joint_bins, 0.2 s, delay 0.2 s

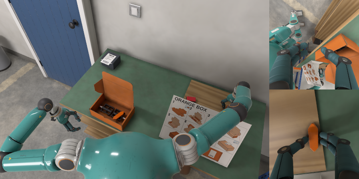R joints 89 82 -104 41 -53 68 -84, 488 -660 26, -1 0 -100, -56 -83 0, 31, tips 0 -25 145, 12 23 146, -12 25 147. L joints -1 74 30 131 -73 86 35, 304 307 130, 1 -50 -87, 100 0 2, 36, tips 0 27 146, 12 -26 146, -12 -26 146. Torso joints 415. Base. Camera -242 -19 1161, 62 0 -79, 1 -100 1

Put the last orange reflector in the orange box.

131 131 128 131 126 130 129 47 128 130 128 128 126 128 128 128 128 128 128 128 128 128 128 128 72 128 128 128 128 128 128 128 128 128 128 128 128 128
